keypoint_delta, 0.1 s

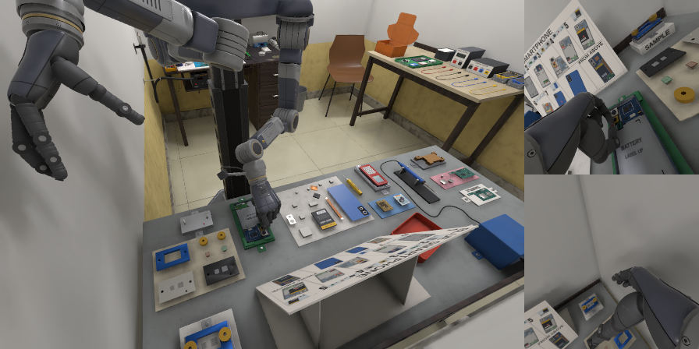R -217 183 262, 54 82 -21, -55 15 -82, 96, tips 15 -12 123, 21 106 124, 4 106 125, -13 107 122, -28 104 102. L 7 633 449, 6 99 -16, -41 17 90, 0, tips 18 -35 106, 19 -55 108, 6 -45 64, -10 -41 58, -21 -41 52. Base. Camera 654, 0 68 73, 100 -1 0

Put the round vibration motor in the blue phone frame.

R500500500 L501501501499499498499499498t501496498i501504498m500500500r499499500l500500500 B500500500
